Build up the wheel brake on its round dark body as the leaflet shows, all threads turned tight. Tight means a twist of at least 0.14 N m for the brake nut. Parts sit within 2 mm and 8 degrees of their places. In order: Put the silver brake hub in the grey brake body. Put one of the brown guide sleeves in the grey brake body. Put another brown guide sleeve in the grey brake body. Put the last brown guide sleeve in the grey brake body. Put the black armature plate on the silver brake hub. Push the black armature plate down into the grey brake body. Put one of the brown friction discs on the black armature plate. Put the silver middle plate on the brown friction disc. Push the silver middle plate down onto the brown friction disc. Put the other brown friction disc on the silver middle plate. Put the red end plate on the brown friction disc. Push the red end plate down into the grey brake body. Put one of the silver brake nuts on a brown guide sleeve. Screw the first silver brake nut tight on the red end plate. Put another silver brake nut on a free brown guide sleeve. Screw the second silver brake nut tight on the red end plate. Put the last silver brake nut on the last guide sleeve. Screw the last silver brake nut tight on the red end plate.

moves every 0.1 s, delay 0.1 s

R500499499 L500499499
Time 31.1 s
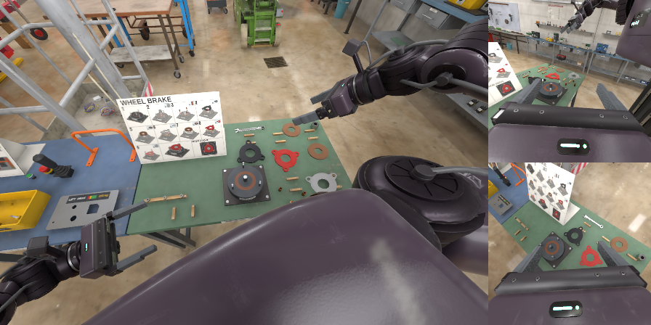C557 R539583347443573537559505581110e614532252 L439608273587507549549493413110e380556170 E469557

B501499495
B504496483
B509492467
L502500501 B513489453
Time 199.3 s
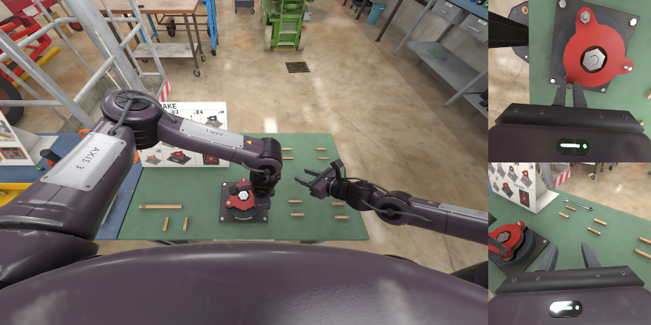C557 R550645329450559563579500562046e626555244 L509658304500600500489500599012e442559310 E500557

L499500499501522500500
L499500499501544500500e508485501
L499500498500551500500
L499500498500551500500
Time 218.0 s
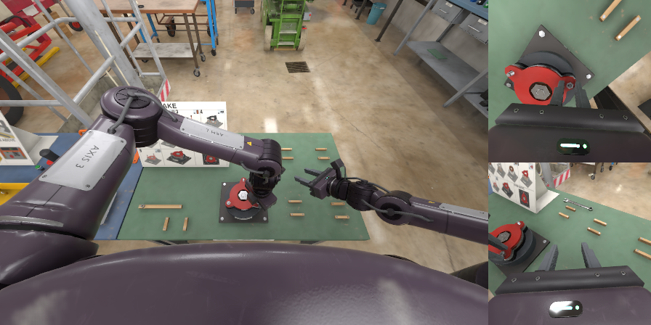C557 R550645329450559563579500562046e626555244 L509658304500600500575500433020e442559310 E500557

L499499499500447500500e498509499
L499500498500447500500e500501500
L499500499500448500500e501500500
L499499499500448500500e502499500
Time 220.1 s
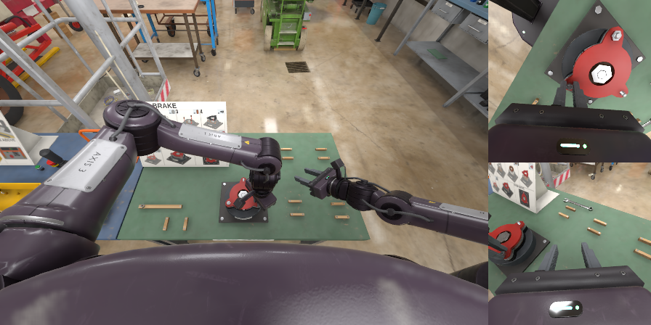C557 R550645329450559563579500562046e626555244 L509658304500600500443500582012e440564309 E500557

L499499499500544500500e507485502
L499499499500552500500
L499499499501552500500
L499499499501552500500e508484501
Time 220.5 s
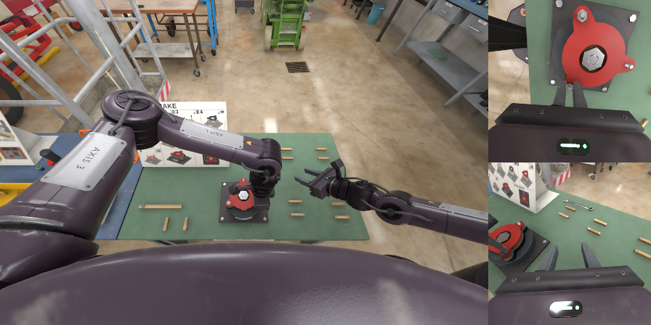C557 R550645329450559564579500562046e626555244 L509658304500600500503500600012e442559310 E500557

L499499498500553500500
L499499498500553500500e510483500
L499499498500553500500
L499499497500552500500e513482498
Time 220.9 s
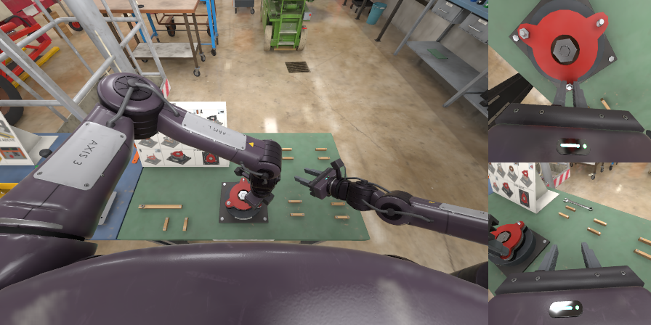C557 R550645328450559563579500562046e626555244 L509658304500600500574500567012e445551310 E500557

L499499497500552500500
L499499497500553500500
L498499497500553500500e515483496
L498499497500552500500
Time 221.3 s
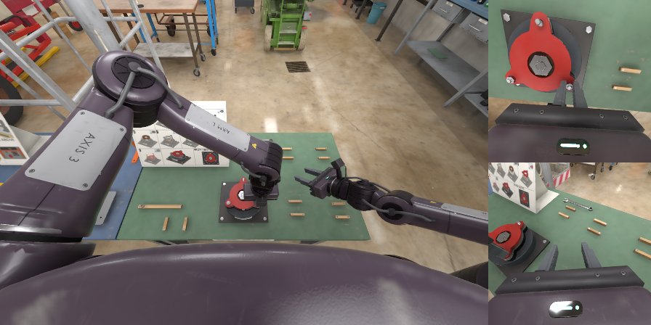C557 R550644328450559563579500562046e626555243 L509658304500600500600500494012e450543309 E500557

L498499497500552500500e509492497
L497499497500553501500e501500500
L497499497500553501500e501501500
L497499497500552501500e501501500
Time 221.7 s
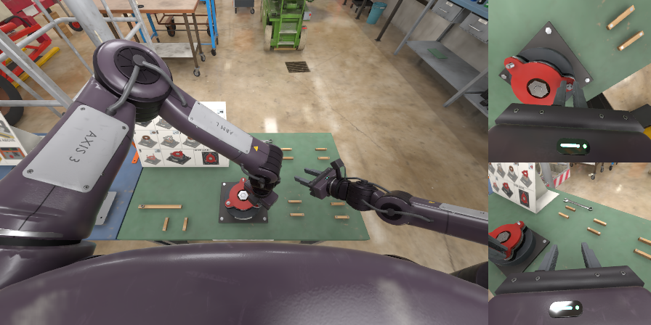C557 R550645328450559563579500562046e626555243 L509659304500600501565500424012e453539308 E500557

L497499498500552501500e501501500
L497499498500552501500e501500500
L497499498500552501500e501500500
L497499498500553501500e501501500
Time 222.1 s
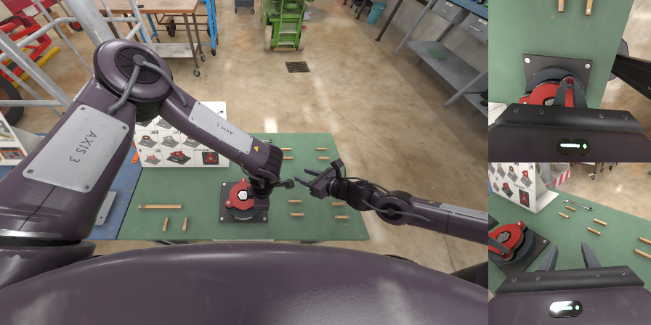C557 R550645328450559563579500562046e626555244 L509658304500600501481501402012e453539308 E500557

L497499499500553501500e501500500
L497499499500552501500e501500500
L497499499500552501500e501501500
L497499499500552501500e503498499
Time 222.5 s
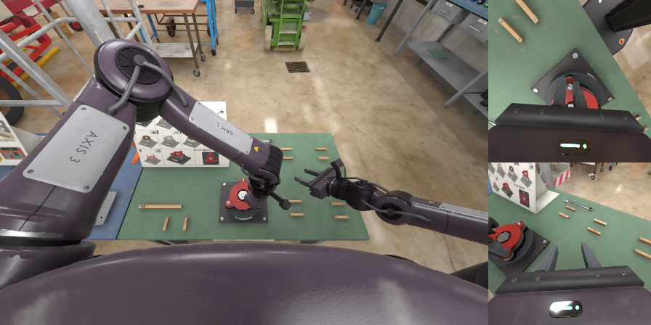C557 R550645329450559564579500562046e626555244 L509659303500600500422501437012e453539308 E500557

L497499500500549501510
L497499500500532500508
L498499500500513500500
hold
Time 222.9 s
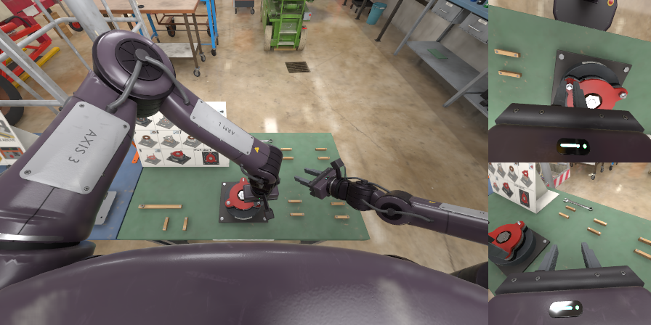C557 R550645329450559563579500562046e626555244 L509658304501600500400501491012e455536307 E500557

hold
hold
hold
hold
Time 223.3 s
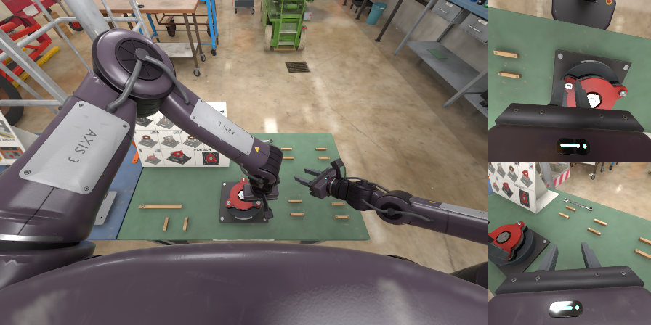C557 R550645329450559563579500562046e626555244 L509658304500600500400500492020e456536307 E500557

hold
hold
hold
L498500499500478500500
L499500499500456500500
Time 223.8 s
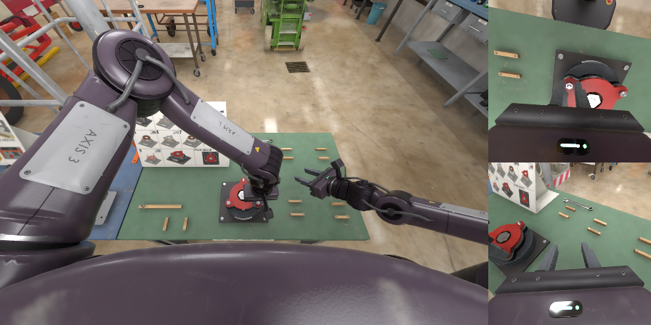C557 R550645329450559563579500562046e626555244 L509658304500600500400500492020e456536307 E500557

L499499499500448500500
L499499499500447500500
L499500498500447500500
L499500499500448500500
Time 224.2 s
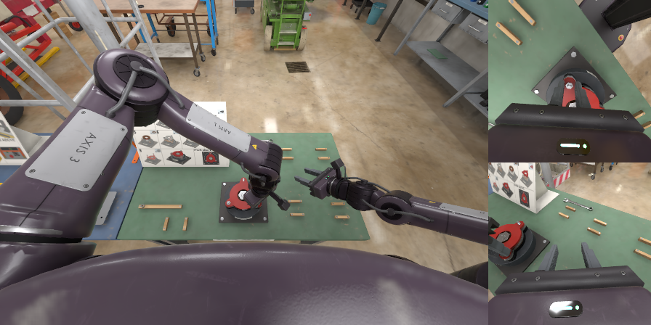C557 R550645329450559563579500562046e626555244 L509658304500600500431500427020e450543309 E500557

L499499499501448500500
L499499499501448500500
L499500499500448500500
L499500499500447500500
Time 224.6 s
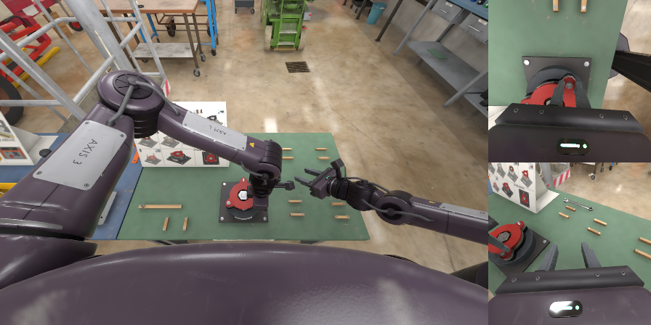C557 R550645329450559563579500562046e626555244 L509658304500600500504500400020e445552310 E500557

L499499499500447500500
L499499499500448500500
L499500499500448500500e497514498
L499500499500447500500e497508499
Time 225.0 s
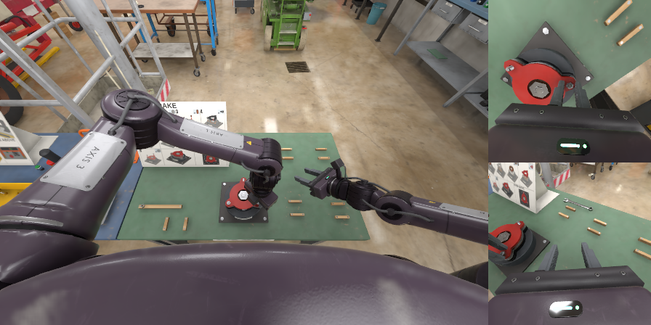C557 R550645329450559563579500562046e626555244 L509658304500600500581500441020e441561309 E500557

L499499498500448500500e500501500
L499499498501448500500e500501500
L499499499501447500500e502500500
L499500499500447500500e500501500
